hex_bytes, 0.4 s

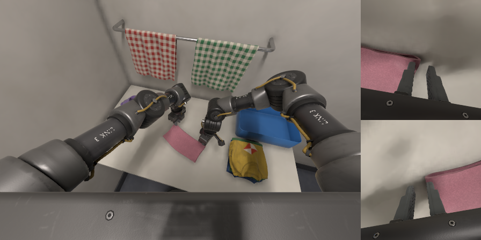R 147 724 333, 0 100 1, -64 0 -77, 22. L -20 726 471, -1 100 0, 64 0 77, 22. Base. Head 0 56. Camera 759, 0 83 56, 100 0 0

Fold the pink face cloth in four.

7F7802622838812629C608377876207EB7F8646C6B800800800800800
